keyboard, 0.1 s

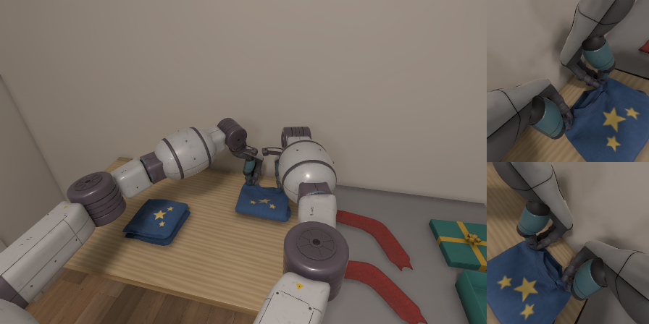R 122 683 840, 0 98 -21, -4 21 98, 0, tips 19 56 150, 31 67 154, 6 69 155. L -2 684 876, -12 98 -17, -58 -21 -79, 0, tips 22 -58 149, 27 -70 154, 5 -69 153. Camera 752, -2 56 83, 100 4 0

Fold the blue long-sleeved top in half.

R> d1 f4 w3 L> d1 f5 w3
